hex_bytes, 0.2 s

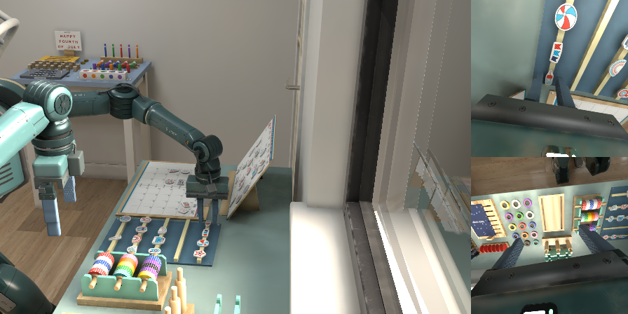R -303 499 870, 0 100 0, -5 0 100, 110. L -64 775 1322, 0 100 1, -100 0 8, 26. Base. Camera 795, 1 41 91, 100 -2 0

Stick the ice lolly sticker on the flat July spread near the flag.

80080080080080080000080080383D800800800C2F800800800
